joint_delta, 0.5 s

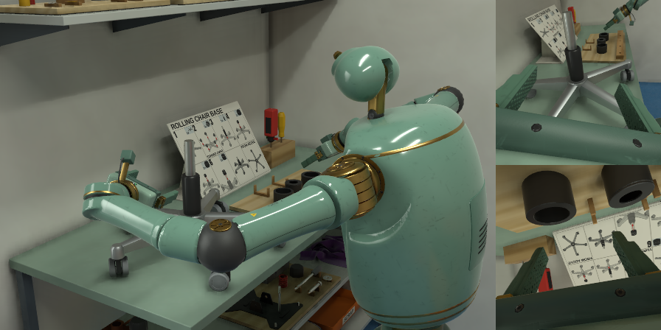R joints 74 106 -80 128 42 -39 -98, 484 -495 121, 78 -14 -61, 19 98 3, 83. L joints 87 69 -66 82 -44 86 -126, 561 295 278, 14 -98 -16, -94 -8 -34, 100. Torso joints 200. Base. Camera -261 1361 750, 45 -84 -31, -88 -47 -2

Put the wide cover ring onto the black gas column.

R501508492474513490506503 B500500500
